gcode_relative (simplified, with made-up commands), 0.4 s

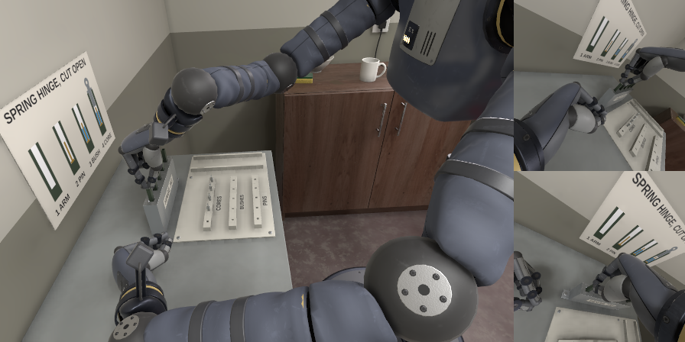R 629 38 128, 9 -2 -100, 96 -25 9, 0, tips 13 41 124, 19 52 126, 7 44 63, -10 43 56, -22 42 52. L 593 140 69, -37 -86 -34, -92 40 0, 0, tips 13 -39 123, 21 -48 125, 4 -49 125, -12 -51 122, -28 -53 110. Base. Camera 436 547 499, -4 -81 -58, -100 7 -3

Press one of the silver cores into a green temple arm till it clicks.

T1 G91 G1 X0.3 Y0.1 Z3.1
T1 M100 (thumb) -2.5 -11.0 2.3
T1 M100 (index) -1.4 9.3 2.3
